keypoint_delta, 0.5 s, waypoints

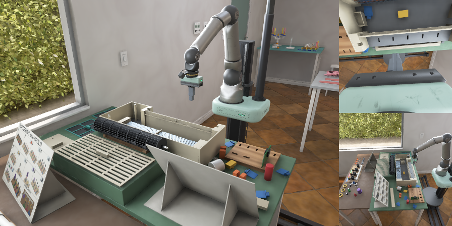R 107 453 1242, 0 100 0, -82 0 57, 0. Base. Camera 688, -1 40 92, 100 2 0

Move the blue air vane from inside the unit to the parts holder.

R523628362499499498499499498 B500500500
